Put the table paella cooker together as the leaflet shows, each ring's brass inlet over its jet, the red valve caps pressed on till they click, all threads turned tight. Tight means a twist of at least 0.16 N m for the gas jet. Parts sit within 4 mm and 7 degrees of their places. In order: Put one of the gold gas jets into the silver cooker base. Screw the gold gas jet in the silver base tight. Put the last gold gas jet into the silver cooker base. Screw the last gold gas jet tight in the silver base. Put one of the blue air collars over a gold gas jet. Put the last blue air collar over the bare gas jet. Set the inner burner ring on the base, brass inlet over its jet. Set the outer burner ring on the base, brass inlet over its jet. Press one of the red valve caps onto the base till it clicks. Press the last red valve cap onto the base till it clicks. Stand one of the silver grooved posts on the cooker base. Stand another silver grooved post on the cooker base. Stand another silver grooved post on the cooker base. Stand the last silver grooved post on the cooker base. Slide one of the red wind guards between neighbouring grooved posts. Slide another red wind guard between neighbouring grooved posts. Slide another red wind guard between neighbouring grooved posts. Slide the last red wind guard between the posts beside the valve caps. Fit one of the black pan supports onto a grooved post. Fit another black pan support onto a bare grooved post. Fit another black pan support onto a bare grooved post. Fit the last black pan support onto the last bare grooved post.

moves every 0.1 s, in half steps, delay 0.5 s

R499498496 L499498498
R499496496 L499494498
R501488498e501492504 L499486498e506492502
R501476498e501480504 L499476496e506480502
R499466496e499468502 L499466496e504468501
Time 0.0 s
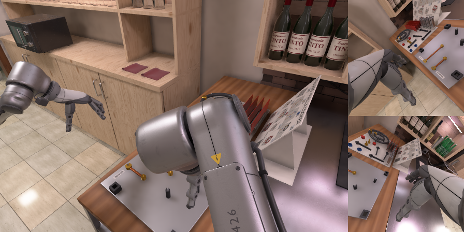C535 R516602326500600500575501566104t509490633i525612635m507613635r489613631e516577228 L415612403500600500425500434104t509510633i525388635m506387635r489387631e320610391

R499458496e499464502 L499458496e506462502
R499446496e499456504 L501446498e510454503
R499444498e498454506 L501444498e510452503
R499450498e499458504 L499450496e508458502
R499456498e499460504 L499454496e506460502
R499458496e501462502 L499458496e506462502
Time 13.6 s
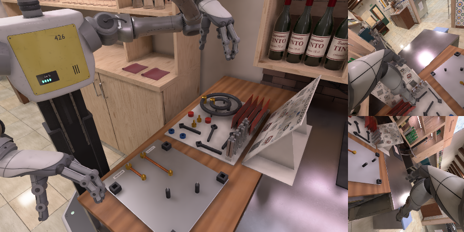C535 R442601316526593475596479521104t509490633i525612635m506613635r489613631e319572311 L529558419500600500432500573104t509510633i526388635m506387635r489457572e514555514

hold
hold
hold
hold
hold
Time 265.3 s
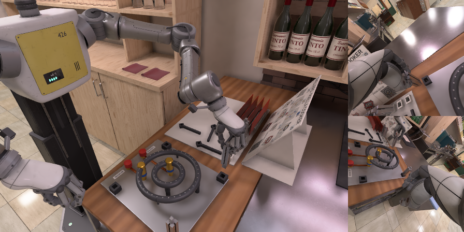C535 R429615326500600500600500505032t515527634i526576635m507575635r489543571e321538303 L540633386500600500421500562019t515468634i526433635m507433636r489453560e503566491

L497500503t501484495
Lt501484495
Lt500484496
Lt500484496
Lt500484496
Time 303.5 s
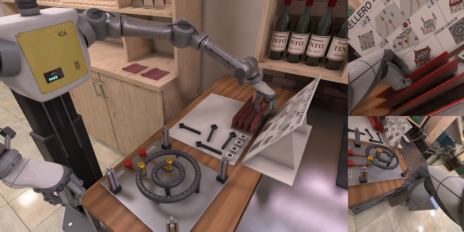C535 R429615327500600500600500505032t515527634i526576635m507575635r489543571e321538303 L599651470500600500419500558013t516464634i525434635m507435635r489457571e502567512

Li500504500m500504500
Lt500496499i500500499m500501499
Lt501491498i499502499m500502499r500500498
Lt501486496i499503498m499504497r500500497
Lt501488496i499505498m499506497r500500497
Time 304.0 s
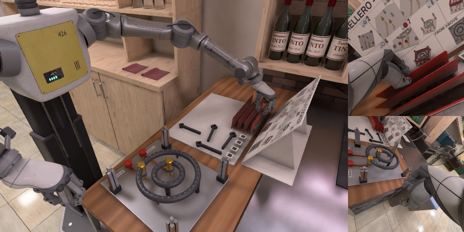C535 R429615327500600500600500505032t515527634i526576635m507575635r489543571e321538303 L599651470500600500419500558004t517461634i525441635m507441635r489457571e502567512

Lt501489497i499506498r500500497
L496494501t500490496r500500497
L496476501t500489496r500500497
L494454498t500489496r500500497
L481438480t500489496r500499497e505444518
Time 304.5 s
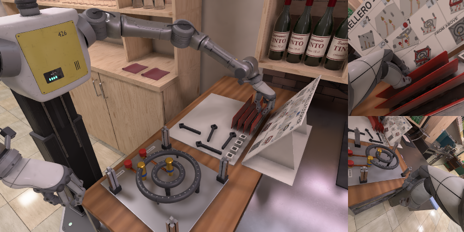C535 R429615327500600500600500505032t515527634i526576635m507575635r489543571e321538303 L599651470500600500419500558000t517458634i525443635m507443635r489457569e502567512

L465432457t500489496r500499497
L443440430498502499500t500489497
L428448409t500489497r500499498
L420456400498502499500t500489497
L421454398498502499500t500489496r500499499
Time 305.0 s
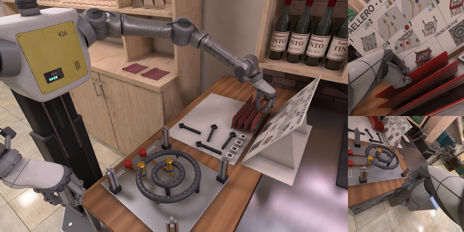C535 R429615327500600500600500505032t515527634i526576635m507575635r489543571e321538303 L599648470500600500419500558000t517458634i525443635m506444635r489457565e502564514

L422456401498502499500t500489496r499498499
L423454399t500489496e504484478
L423456399498502499500t499489497e508488465
L423456399498502499500t499489497e507484460
L423458399t499489496
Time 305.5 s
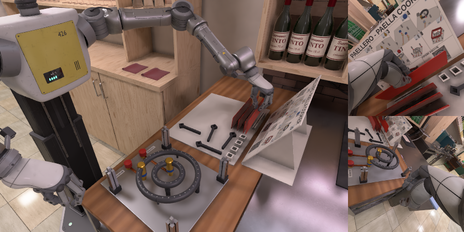C535 R429615327500600500600500505032t515527634i526576635m507575635r489543571e321538303 L585634451501600500419501559000t517458634i525443635m506444635r489455561e502548519

L423460397498502499500t499489496
L423466397498502499500t499489496
L421474398t499489496m500505498e507500431
L419480396498504499500t499489496e505500423
L421484397t499489496e502500413
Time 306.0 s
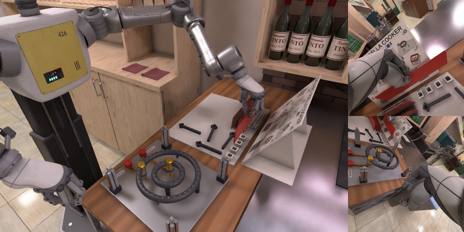C535 R429615327500600500600500505032t515527634i526576635m507575635r489543571e321538303 L567623425503600499420503560000t517458634i525443635m506444635r488453560e503544515

L421494397t499489496e499508410
L421496397498502499500t499489496e494512405
L419500396t499489496e490518404
L421504398499502498500t498489496e484520402
L426506402499502498500t498489496e480520401
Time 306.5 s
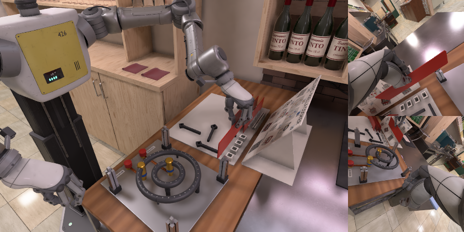C535 R429615327500600500600500505032t515527634i526576635m507575635r489543571e321538303 L547616398503600497421504561000t517458634i525443635m507444635r488453560e505543500

L431510412499502498500t498489496e477522406
L445506430t498489496e475516426
L458510451498502499500t498489496e480520445
L477510473t498489496e487518467
L489512488t498489496e491514479
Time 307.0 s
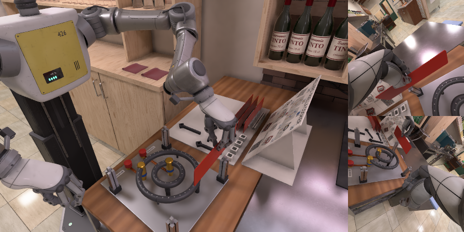C535 R429615326500600500600500505032t515527634i526576635m507575635r489543571e321538303 L527615371504600497422505562000t517458634i525443635m507444635r488453560e503545477

L498508499t498489497
L499504504t498489497
L497500503t498489497
Lt498489496
Lt498489496
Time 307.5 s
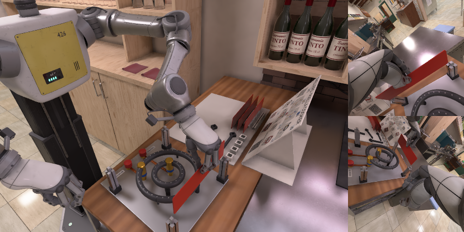C535 R429615326500600500600500505032t515527634i526576635m507575635r489543571e321538303 L515619353505600496423506563000t517458634i525443635m507444635r488453560e498549460

Lt498489496
Lt498489496
Lt498489496
Lt498489496
Lt497489496
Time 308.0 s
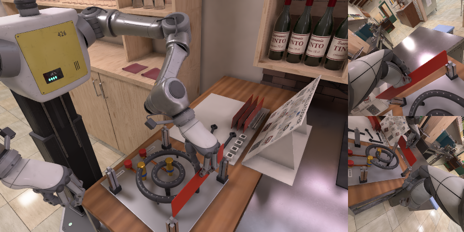C535 R429615327500600500600500505032t515527634i526576635m507575635r489543571e321538303 L515621353505600496423506563000t517458634i525443635m507444635r488453560e498550459

Lt497489496
Lt497489496
Lt497489496
Lt497489496
L501498504t497489496
L502498507t497489496
Lt497489497
Lt497489497
Lt497489496m499504498
Lt497489496
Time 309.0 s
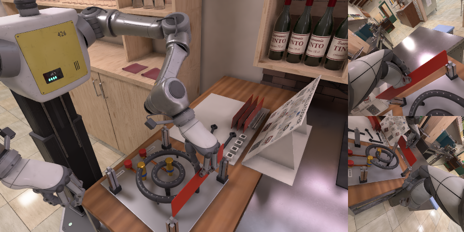C535 R429615327500600500600500505032t515527634i526576635m507575635r489543571e321538303 L515621353505600496423506563000t517458634i525443635m507444635r488453560e498550459

L499500504t497489496
L499506504501504498500t497490496
L499508504t497490496
L499504504t496489496
L499498504t497489496m500505497
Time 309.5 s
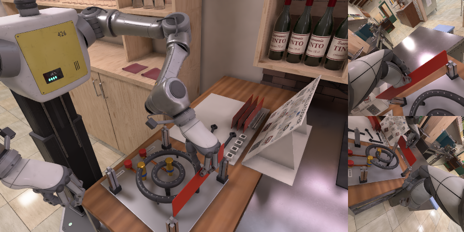C535 R429615327500600500600500505032t515527634i526576635m507575635r489543571e321538303 L515621353505600496423506563000t517458634i525443635m507444635r488453560e498551460

Lt496489497i499506498
Lt496489497m500505498
Lt496488496m500504498
Lt496488496
L499498502500502500500t496488496
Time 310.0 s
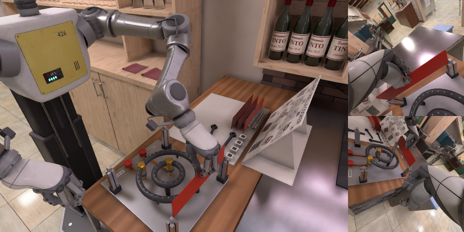C535 R429615327500600500600500505032t515527634i526576635m507575635r489543571e321538303 L515622353505600496424507565000t517459634i525444635m506444635r488453560e498552460

L499498502498502501500t496489496
L499500502498502501500t496489496
L501498502t496489496
Lt496489496
L499498504t496489496
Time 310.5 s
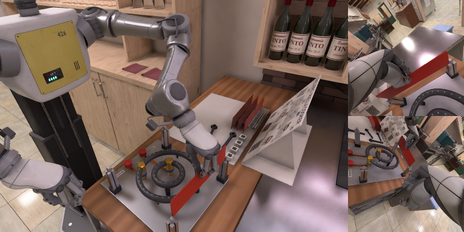C535 R429615327500600500600500505032t515527634i526576635m507575635r489543571e321538303 L515622353505600496424507565000t517459634i526444635m507444635r488453560e498552460

L497502503t496489496
L499506504t496489496
L499508504t496488496
L499510504t496488496
L499510504t496489496
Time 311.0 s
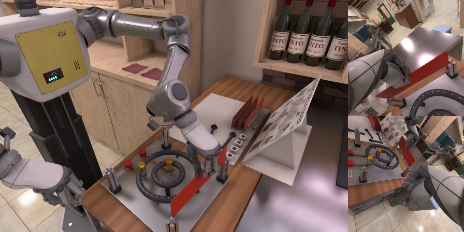C535 R429615327500600500600500505032t515527634i526576635m507575635r489543571e321538303 L515623353505600495425507566000t517459634i526444635m507444635r488453560e498552460

L499498502t496489496
L499496504t496489496
Lt496489496
Lt496489496
L499496504t496489496
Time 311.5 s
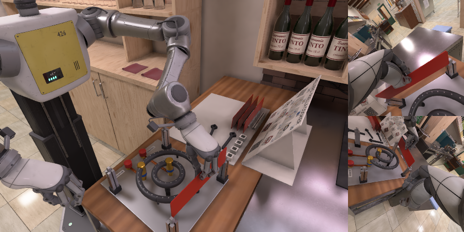C535 R429615327500600500600499505032t515527634i526576635m507575635r489543571e321538303 L515624353505600495425507566000t517459634i526444635m507444635r488453560e498553460

Lt496489496
Lt496489496
L499494504t496489496
L498490506t495489496
L498490506500498500500t495489496
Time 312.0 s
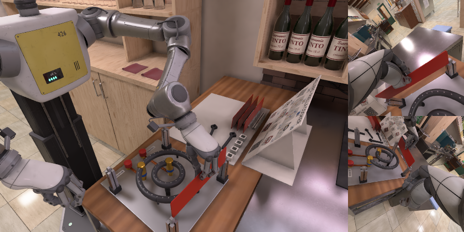C535 R429615327500600500600500505032t515527634i526576635m507575635r489543571e321538303 L515624353505600495425507566000t517459634i526444635m507444635r488453560e498553460

L498492506500496500500t495489496
Lt495489496
L497496503500498500500t495489496
L497496503t495489496
L499496504500498500500t495489496
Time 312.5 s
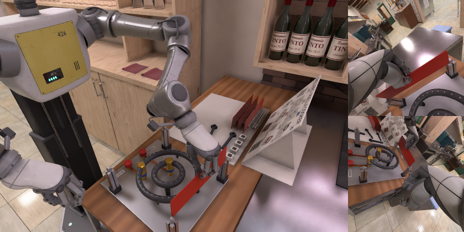C535 R429615326500600500600500505032t515527634i526576635m507575635r489543571e321538303 L515623353505600495425507566000t517459634i526444635m507444635r488453560e498553461

Lt495489496
Lt495489496
Lt495489496
Lt495489496
Lt495489496i498506497
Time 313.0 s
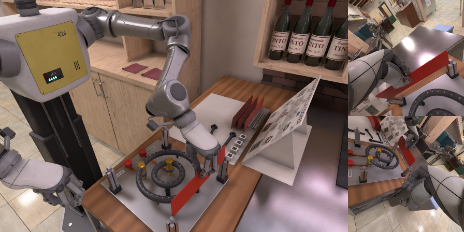C535 R429615327500600500600500505032t515527634i526576635m507575635r489543571e321538303 L515623354505600495423507564000t517459634i526444635m507444635r488453560e498553460

Lt495489496
Lt495488497m499504499
Lt495488496i499506498
L498500501t495488496
L498500499501498498500t495489496
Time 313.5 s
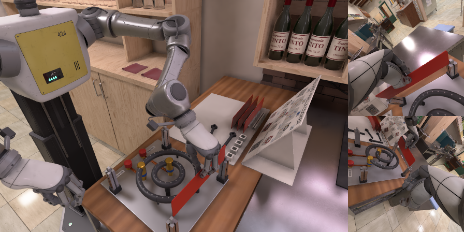C535 R429615327500600500600500505032t515527634i526576635m507575635r489543571e321538303 L515623354505600496423506563000t517459634i525444635m507444635r488453560e498553460

Lt495489496m500505497
L499498502t495489496
L499500504t495488496
L499502504t495488496m500504499
L499506504t495488496
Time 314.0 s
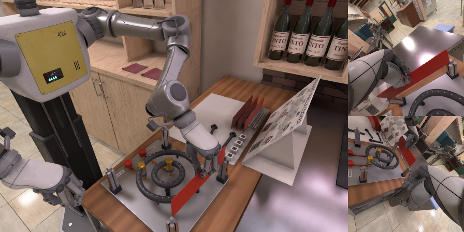C535 R429615327500600500600500505032t515527634i526576635m507575635r489543571e321538303 L515623353505600496423507563000t517459634i525444635m506444636r488453560e498553460

L499508504t495488496m499504498
L499508504t495488496
L499504504t495488496
Lt495488496
L499498504t495488496
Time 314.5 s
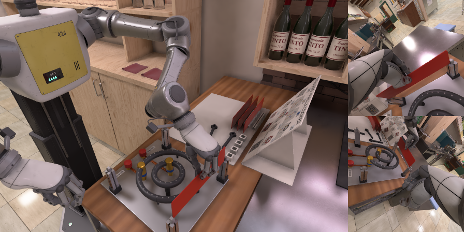C535 R429615327500600500600500505032t515527634i526576635m507575635r489543571e321538303 L515624353506600496422507563000t517459634i525444635m507444636r488453560e498553459

Lt495488496
Lt495488496
L499490504t495488496
L499482504t495488496
L499476504t495488496
L497476503t495488496
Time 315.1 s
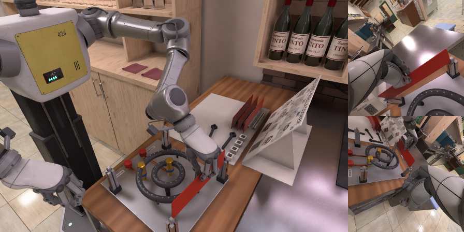C535 R429615327500600500600500505032t515527634i526576635m507575635r489543571e321538303 L515626353506600496422507563000t517459634i525444635m506444636r488453560e497555459

L498480501t495488496m500504498
L498488501502500499500t495488496
Lt495488496
L498500501503500497500t495488496
L499500504503500497500t495488496
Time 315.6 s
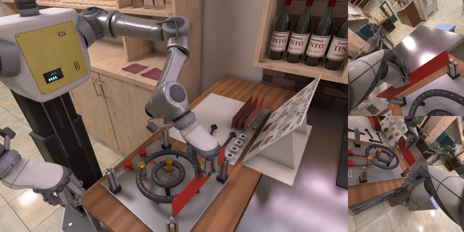C535 R429615327500600500600500505032t515527634i526576635m507575635r489543571e321538303 L516623353506600496422507563000t517459634i525444635m506444635r488453560e498554460

L497500503t495488496
L497498503502498499500t495488496
L498500501503498497500t495488496
L499500502503500497500t495488496e494492486
L499500502t495488496e496496486
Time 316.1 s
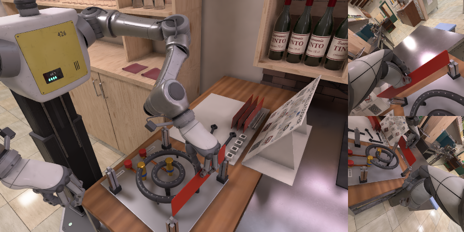C535 R429615327500600500600500505032t515527634i526576635m507575635r489543571e321538303 L515622353507600498423507563000t517459634i525444635m507444635r488453560e497552459

L498498501502500499500t495488496
L497500503t495488496
Lt495488496
Lt495488496
Lt495488496
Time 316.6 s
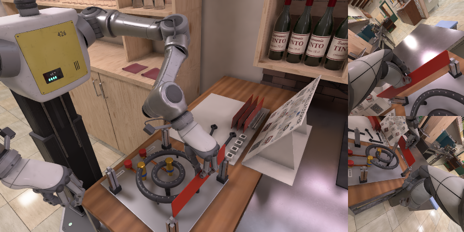C535 R429615327500600500600500505032t515527634i526576635m507575635r489543571e321538303 L515622353509600500422507563000t517459634i525444635m507444635r488453560e497551457

Lt495488496
Lt495488496
Lt495488496
Lt495488496
L498496506498500501500t495488496
L500498506495500505500t495488496
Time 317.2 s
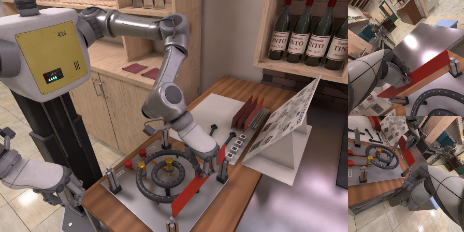C535 R429615327500600500600500505032t515527634i526576635m507575635r489543571e321538303 L515622353510600502422507563000t517459634i525444635m507444635r488453560e496551456

L502498507495500505500t495488496
Lt495488496
Lt495488496
L499498504t495488496
L499502504t495488496
L499506504t495488496
L499508504t495488496
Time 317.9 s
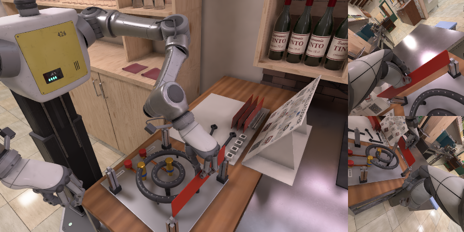C535 R429615327500600500600500505032t515527634i526576635m507575635r489543571e321538303 L515623353507600499422506563000t517459634i525444635m507444635r488453560e497552458

L499508504t495488496
L499506504t495488496
Lt495488496
Lt495488496
Lt495488496
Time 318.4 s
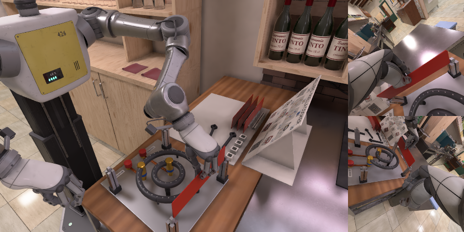C535 R429615327500600500600500505032t515527634i526576635m507575635r489543571e321538303 L515624353507600499422506562000t517459634i525444635m507444635r488453560e497552458

Lt495488496
L498508501t495488496
L499522502t495488496
L499536504t495488496
L499540504t495488496
L499544504t495488496e492530491
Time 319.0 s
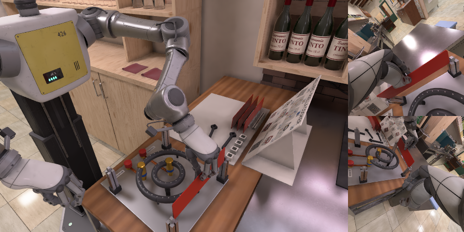C535 R429615327500600500600500505032t515527634i526576635m507575635r489543571e321538303 L515625353507600499422506562000t517459634i525444635m507444635r488453560e497554458

L499548504t495488496e490534491
L499544502t495488496e490530493
L498538501t495488496
L499526504t495488496
L499518504t495488496
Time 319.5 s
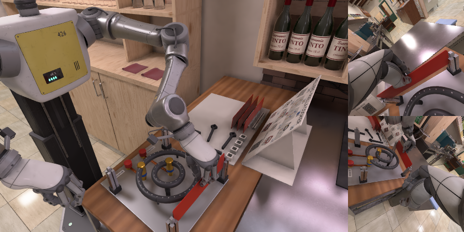C535 R429615327500600500600500505032t515527634i526576635m507575635r489543571e321538303 L515633353507600499422506563000t517459634i525444635m507444635r488453560e496559457

L499512504t495488496
L499506502t495488496
L499500502t495488496
Lt495488496
Lt495488496
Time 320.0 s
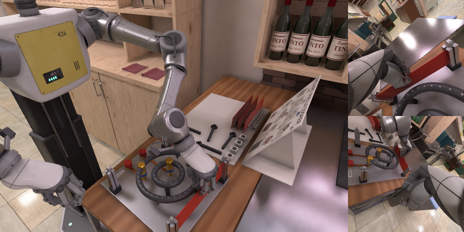C535 R429615327500600500600500505032t515527634i526576635m507575635r489543571e321538303 L516643353507600499422506563000t517459634i525444635m507444635r488453560e494565456

Lt495488496
Lt496490497
Lt498495499i499502499m500502499
Lt500500499i500499500m500499500
Lt500501500
Li500499500m500499500
Lt500501500i500499500m500499500
Lt500502500i500498500m500498500
Lt499505500i500494500m500494500r500501502
